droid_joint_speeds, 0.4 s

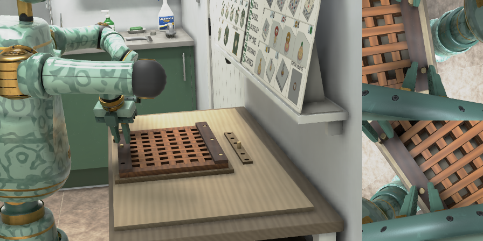R joints 97 22 -103 136 86 -81 75, 309 6 74, 14 32 -94, 92 -39 1, 21. L joints 94 56 -100 137 111 -77 -12, 309 142 74, -14 -32 -94, -92 38 0, 21. Torso joints 303. Base. Camera 300 -1679 606, 10 95 -28, 99 -12 -5

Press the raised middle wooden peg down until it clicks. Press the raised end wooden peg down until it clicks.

[-0.07, 0.05, -0.03, -0.06, -0.07, 0.04, -0.11, 0.81, -0.07, -0.05, -0.01, -0.09, -0.06, 0.03, -0.05, 0.81, 0.000, 0.000, 0.000, 0.000]
